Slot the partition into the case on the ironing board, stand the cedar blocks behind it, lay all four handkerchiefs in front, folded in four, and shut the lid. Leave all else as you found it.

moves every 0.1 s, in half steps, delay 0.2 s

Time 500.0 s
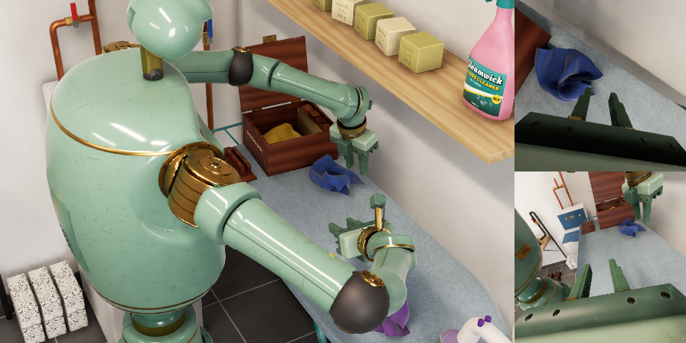C535 R543751553465537586593500538032e536700445 L562765625514598515572500431033e489706648

L515516520488488510500
L515518520488488508500
L512516518490490508500
L506510510494494504500
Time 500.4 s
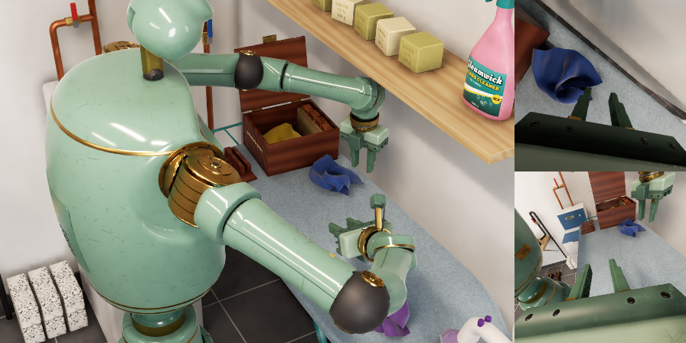C535 R543751553465537586593500538032e536700445 L565768629503600505578500438033e493706642

L502502504
hold
hold
L498500498504506502500
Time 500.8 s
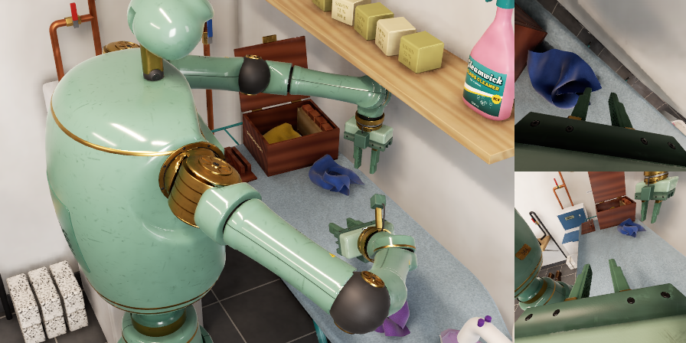C535 R543751553465537586593500538032e536700445 L567770631499600500581500442033e495706637

L498502498506514502500
L498504498506518502500
L496504498506518504500
L496504498506520504500
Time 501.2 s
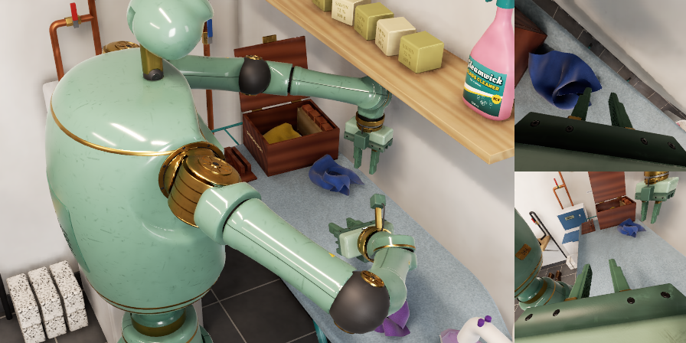C535 R543751553465537586593500538032e536700445 L567770631499600502578502438033e496706636

L498504496508522504497
L498504496508524504500
L498504498508524504500
L496506498510526504500
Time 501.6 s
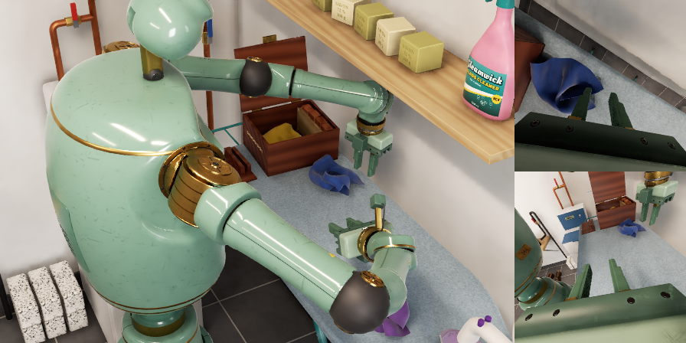C535 R543751553465537586593500538032e536700445 L566772631497600507568507427030e497706634

L496506496510530506500
L496506494510532506500
L498506496510532506500
L498506496512532506500
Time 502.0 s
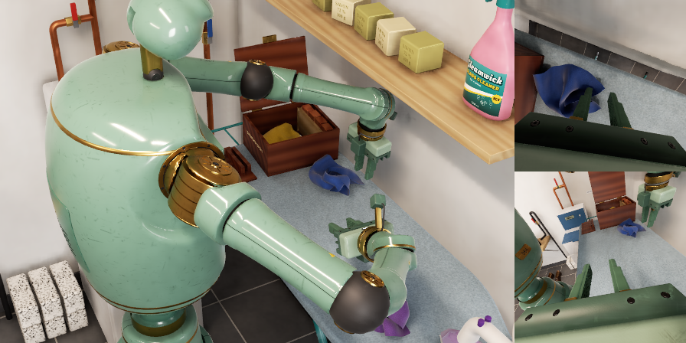C535 R543751553465537586593500538032e536700445 L566773630495599514552515416030e498707632

L496506496512534506497
L496506496512534506500
L498506496510532506500
L498510496512528506500
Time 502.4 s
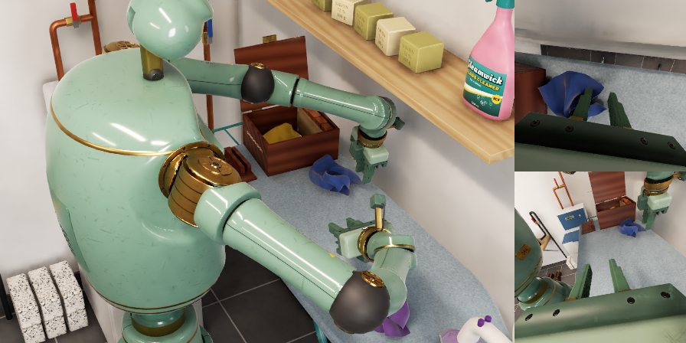C535 R543751553465537586593500538032e536700445 L566774629495597524529524407028e498708630

L498514498516520504500
L498518500520512503500
L498522502522504501500
L498520506520500501500
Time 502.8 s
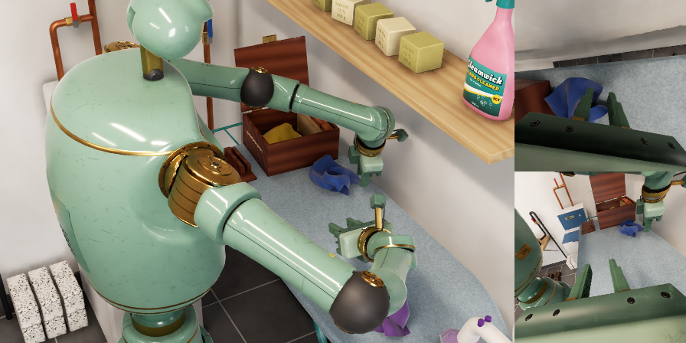C535 R543751553465537586593500538032e536700445 L565776629497594534509534406027e498709628

L498514510514500502500
L498508514508500500500
L498504518
L498502518
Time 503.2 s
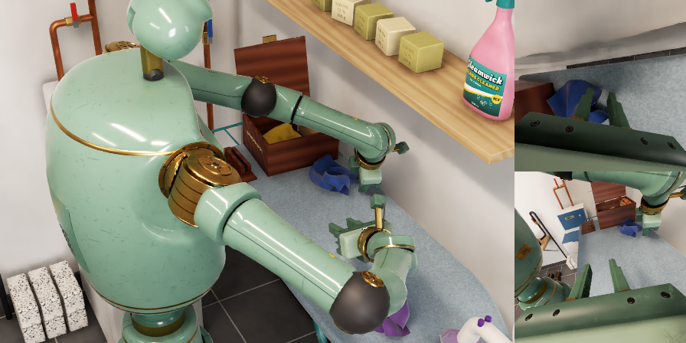C535 R543751553465537586593500538032e536700445 L565780630496589546506546412027e499711620

L498500516
L498498512
hold
hold
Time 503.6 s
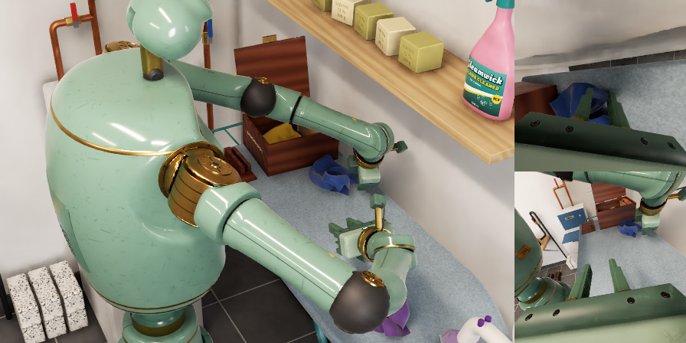C535 R543751553465537586593500538032e536700445 L565781634496588547507548412027e499712622

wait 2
L500500500498500500497
L500502502494500500493
L500502504492500500500
L498502506492500498493
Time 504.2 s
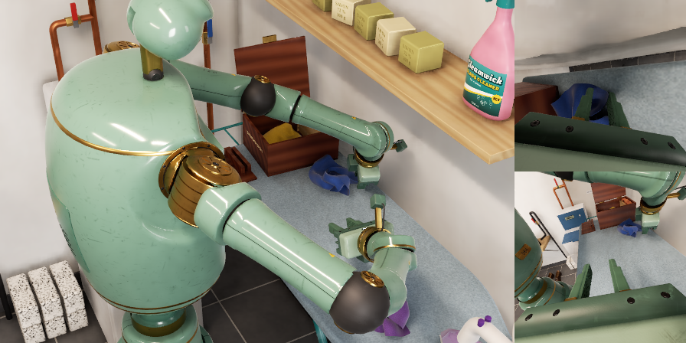C535 R543751553465537586593500538032e536700445 L565781634497588547507547412024e499712622

L498504504492500498500
L498504502490500500495
L500502498490500500500
L500502498492500498495
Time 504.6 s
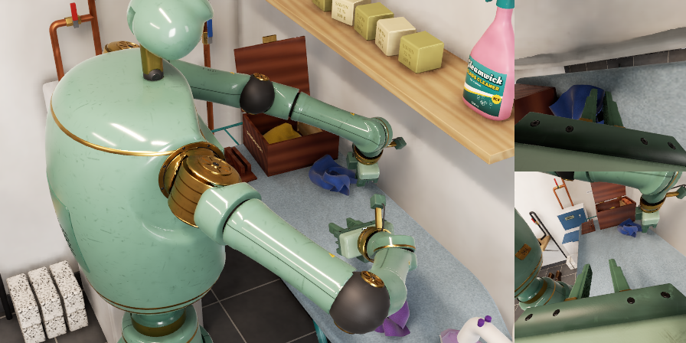C535 R543751553465537586593500538032e536700445 L565782635497591542507542409013e498712625

L500504500492500498500
L498502500494500500500
L498500498496500500500
hold
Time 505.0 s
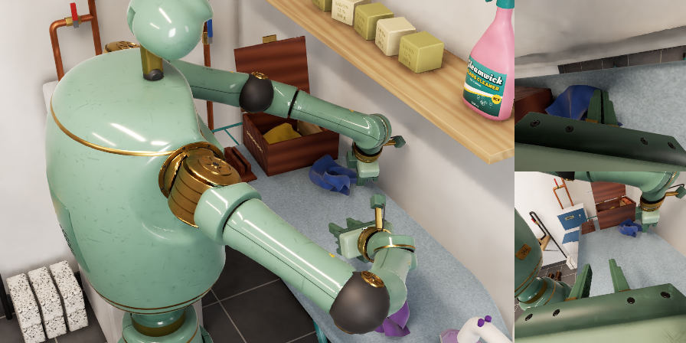C535 R543751553465537586593500538032e536700445 L565783635498593536507536407002e497712627

hold
L498494494494508500500e493492520
L494486490486514498500
L492482490484516496500
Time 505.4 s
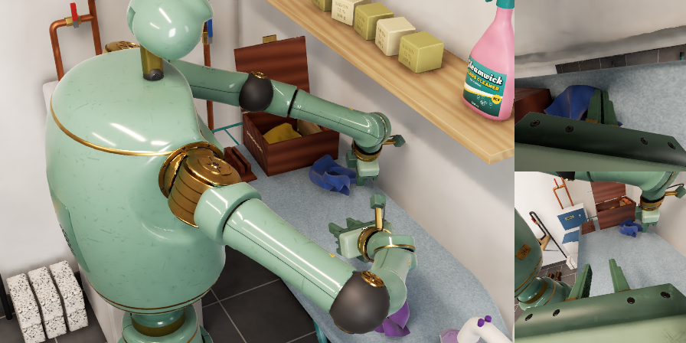C535 R543751553465537586593500538032e536700445 L565783635497594534507534406002e497712627

L492482488484518496500
L492482488484518498500
L494480488482518498500
L494480488482518498500
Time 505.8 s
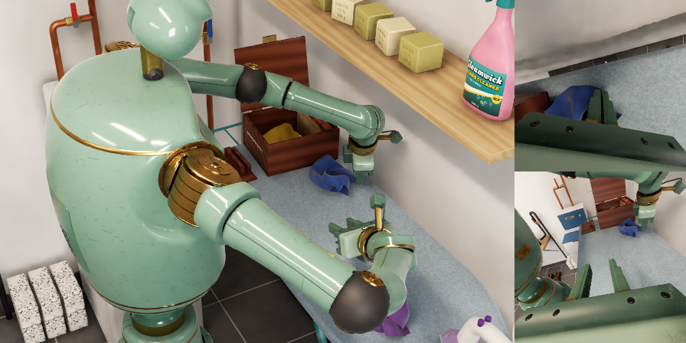C535 R543751553465537586593500538032e536700445 L564780633503597524496525403002e494711637

L492482488484518498500
L490482486484518498500
L492482486484518498500
L492484486492520498500
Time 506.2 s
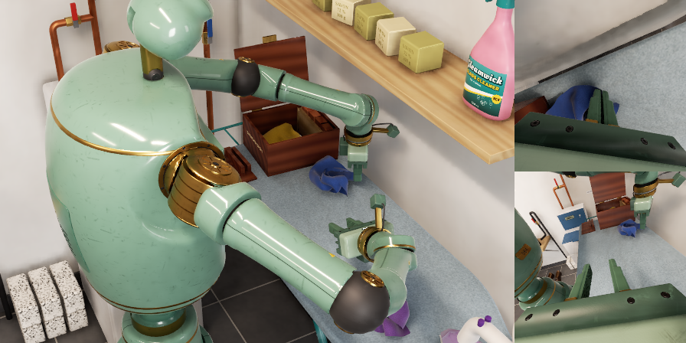C535 R543751553465537586593500538032e536700445 L562776630506599512484513402002e490710644

L490484486500524498500
L488486486504526500500
L488486488504526500500
L490486488504526500500
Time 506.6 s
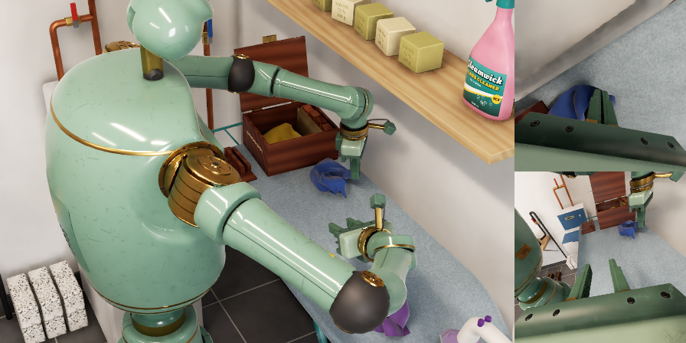C535 R543751553465537586593500538032e536700445 L561773627509600504469507405002e487710648

L490484488504526500500
L490484486504526500500
L488484486504528498500
L488486486504528498500
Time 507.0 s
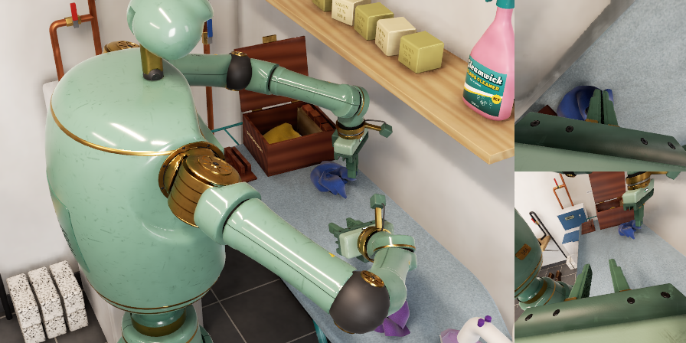C535 R543751553465537586593500538032e536700445 L558770624510599505451510413002e486709650

L488486486504528500500
L488484484504528500500
L488484484506530498500
L488484484506530498500
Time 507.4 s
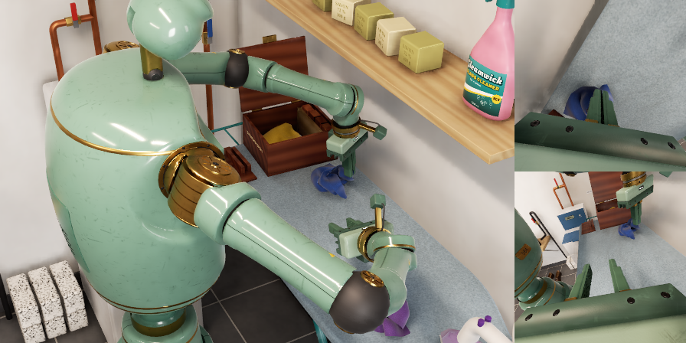C535 R543751553465537586593500538032e536700445 L556767621512599506435513425002e485709651

L488484484504530500500
L488482484504530500500
L488482484506530500500
L486482484506532500500
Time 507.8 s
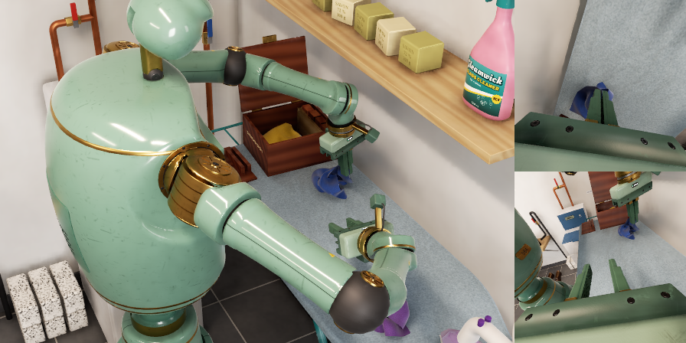C535 R543751553465537586593500538032e536700445 L554764618514599507420516442002e484708653

L486482484506532500500
L486482484506532502500
L486482484506532502500
L484482484506534502500
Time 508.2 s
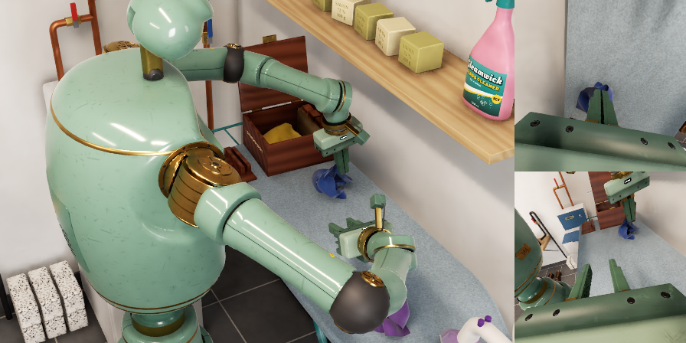C535 R543751553465537586593500538032e536700445 L551760615516598507409518463002e484706654

L484480484506534502500
L484480484506534502500
L486482484506534502500
L484482484506532504500
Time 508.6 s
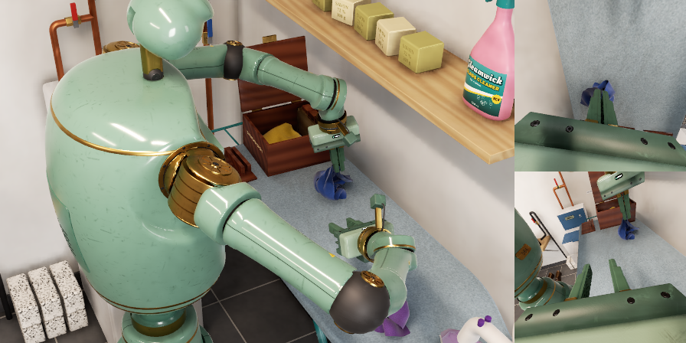C535 R543751553465537586593500538032e536700445 L548756611517598508402518487002e484704655

L484480484506534504500
L484480484506534502500
L484480484506534502500
L484480484506534502500
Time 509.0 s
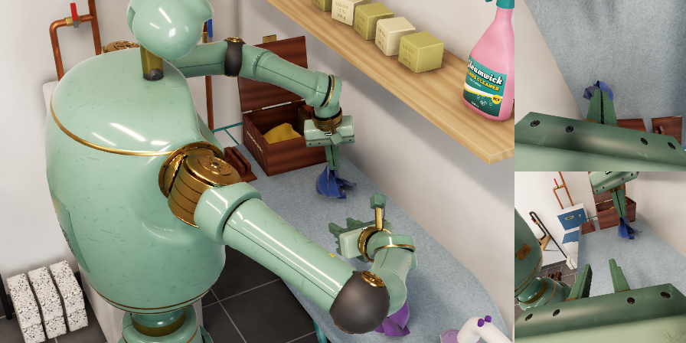C535 R543751553465537586593500538032e536700445 L545752608517598508402515512002e485702655

L486482484504532502500
L492488490504520502500
L496496496
L498500500500502500500
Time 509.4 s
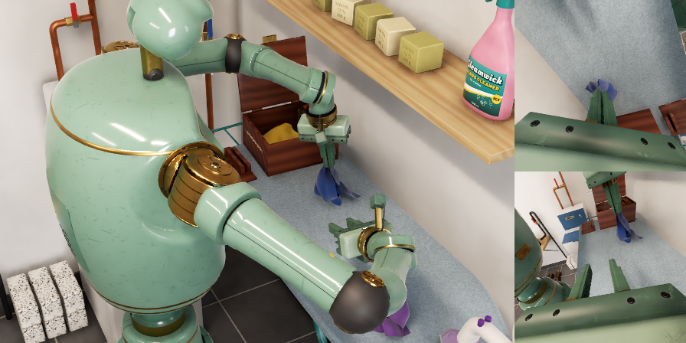C535 R543751553465537586593500538032e536700445 L542748605517598508408513537002e485700655

hold
hold
L494492492502514500500
L488484486504528502500
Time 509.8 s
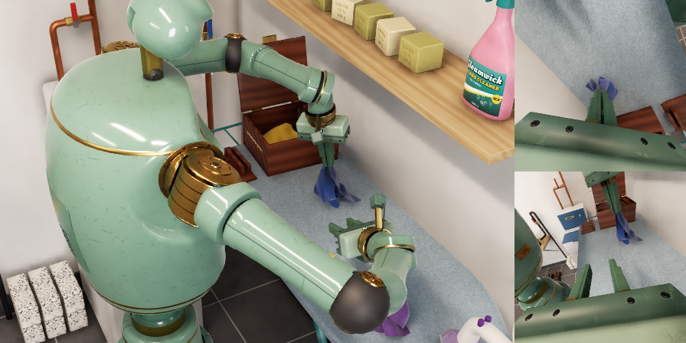C535 R543751553465537586593500538032e536700445 L541748604517598508409513540002e485700655

L484478482506534502500
L486478484506534504500
L486480486504534506500
L488480486502534506500
